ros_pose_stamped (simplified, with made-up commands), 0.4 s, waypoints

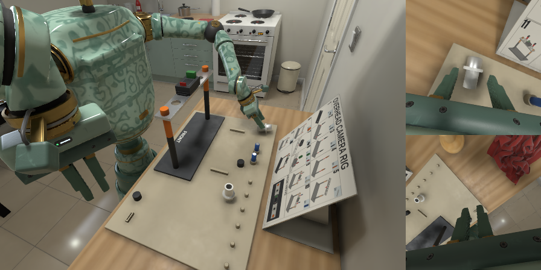R 434 -450 372, 5 -2 -100, -46 -89 0, 14. L 605 224 67, 55 11 -83, 19 -98 0, 54. Base. Camera 677 -557 632, -33 69 -64, 92 38 -5
right_pose: {position: {x: 0.4338, y: -0.4496, z: 0.3725}, orientation: {x: 0.971, y: -0.239, z: 0.025, w: 0.007}}
right_gripper: {position: 0.0140}
left_pose: {position: {x: 0.6055, y: 0.2238, z: 0.0667}, orientation: {x: -0.952, y: -0.094, z: -0.290, w: 0.028}}
left_gripper: {position: 0.0539}
base: {forward: 0.0000, left: 0.0000, turn_left: 0.000}

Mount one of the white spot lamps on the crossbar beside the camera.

right_pose: {position: {x: 0.4340, y: -0.4496, z: 0.3724}, orientation: {x: 0.971, y: -0.239, z: 0.025, w: 0.007}}
left_pose: {position: {x: 0.6055, y: 0.2248, z: 0.0383}, orientation: {x: -0.953, y: -0.094, z: -0.287, w: 0.028}}
base: {forward: -0.0001, left: 0.0000, turn_left: 0.000}
